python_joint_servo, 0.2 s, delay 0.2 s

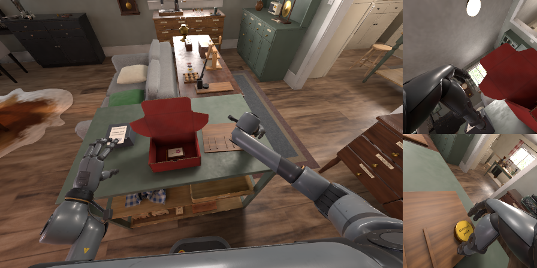R joints 23 38 -39 95 7 -91 95, 589 -289 46, 1 1 -100, 58 -82 -1, 72, tips 17 2 124, 28 91 125, 6 91 124, -17 92 121. L joints -46 17 -2 130 -29 11 45, 424 289 192, 82 -12 -56, -56 8 -83, 96, tips 17 13 122, 29 -106 123, 6 -107 125, -18 -107 121. Torso joints 699. Base. Head -4 50. Camera 127 -5 649, 64 -4 -77, -7 -100 0
right.servo_j([0.393, 0.668, -0.677, 1.657, 0.125, -1.585, 1.651])
right.gripper.move(0.072)
right.move_thumb(0.017, 0.002, 0.124)
right.move_index(0.028, 0.091, 0.125)
right.move_middle(0.006, 0.091, 0.124)
right.move_ring(-0.017, 0.092, 0.121)
left.servo_j([-0.796, 0.299, -0.039, 2.275, -0.514, 0.200, 0.788])
left.gripper.move(0.096)
left.move_thumb(0.017, 0.013, 0.122)
left.move_index(0.029, -0.106, 0.123)
left.move_middle(0.006, -0.107, 0.125)
left.move_ring(-0.018, -0.107, 0.121)
torso.move(0.699)
base.move(0.000, 0.000, 0.000)
head.move(-0.069, 0.873)

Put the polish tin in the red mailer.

right.servo_j([0.397, 0.655, -0.689, 1.624, 0.116, -1.562, 1.658])
right.move_thumb(0.017, 0.003, 0.123)
right.move_index(0.027, 0.090, 0.124)
right.move_ring(-0.016, 0.091, 0.121)
